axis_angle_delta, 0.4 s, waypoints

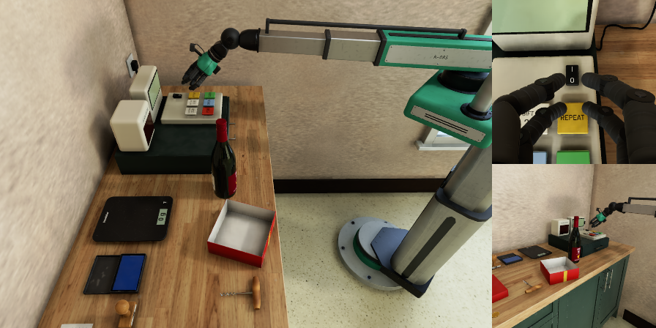R 851 637 188, 50 50 -71, 71 -70 0, 16, tips 18 -16 147, 18 16 147, -18 16 147, -18 -16 147. Camera -72 1272 811, 49 -52 -70, -72 -69 1

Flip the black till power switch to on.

position: 4.3 4.7 -0.7; rotation: -0.69 0.72 -0.02 1.9; gripper: 0.1; thumb: 0.0 1.1 0.0; index: 0.0 -0.9 0.0; middle: 0.0 -0.9 0.0; ring: 0.0 0.9 0.0
